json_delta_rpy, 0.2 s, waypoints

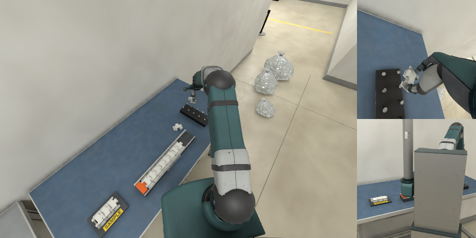R 737 -85 975, -17 -2 -99, 98 -8 -16, 23, tips 15 20 124, 15 72 126, 6 44 64. Base. Camera 13 159 1713, 60 -12 -79, -19 -98 0

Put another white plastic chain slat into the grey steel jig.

{"arm": {"position": {"x": -37.5, "y": 15.1, "z": 19.2}, "rotation": {"roll": 7.3, "pitch": 9.6, "yaw": -16.9}, "grip": 0.09, "thumb": {"thumb_x": 0.9, "thumb_y": 8.6, "thumb_z": -1.4}, "index": {"index_x": 0.9, "index_y": -8.8, "index_z": -1.3}, "middle": {"middle_x": 0.0, "middle_y": 0.0, "middle_z": -0.7}}}
